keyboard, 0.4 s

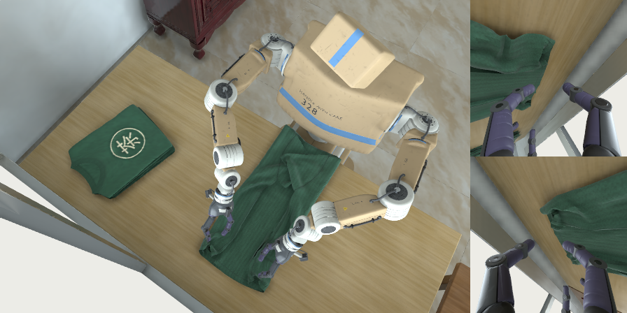R -56 1225 233, -16 75 -64, 79 49 37, 46, tips 0 -32 146, 0 31 147. L 96 1225 130, -54 75 -38, -7 -48 -87, 46, tips 0 32 146, 0 -31 147. Base. Camera 2117, 1 92 39, 100 -1 0

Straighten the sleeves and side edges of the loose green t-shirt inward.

R> d6 f5 s8 k2 e11 l6 thumb 0 -2 0 L> a7 f5 w2 i5 q11 j4
